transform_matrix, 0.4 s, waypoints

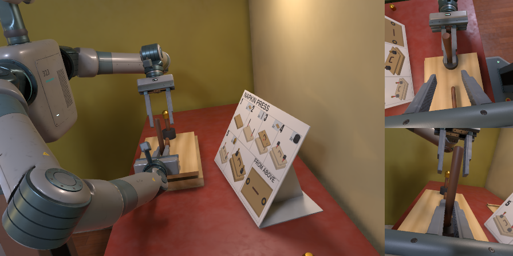R 430 -33 137, 5 99 -10, 100 -5 0, 16. L 434 36 212, 3 -50 -87, -100 -5 0, 59. Base. Camera 557 -965 565, -2 93 -36, 99 -3 -14
right matrix: 0.008 0.999 0.052 0.430 0.100 -0.053 0.994 -0.033 0.995 -0.003 -0.100 0.137; gripper: 0.016
left matrix: 0.043 -0.999 0.025 0.434 -0.865 -0.050 -0.500 0.036 0.501 0.000 -0.866 0.212; gripper: 0.059
base: 0.000 0.000 0.000

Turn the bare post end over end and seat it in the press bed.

right matrix: 0.008 0.999 0.053 0.431 0.100 -0.054 0.994 -0.033 0.995 -0.003 -0.101 0.126; gripper: 0.000
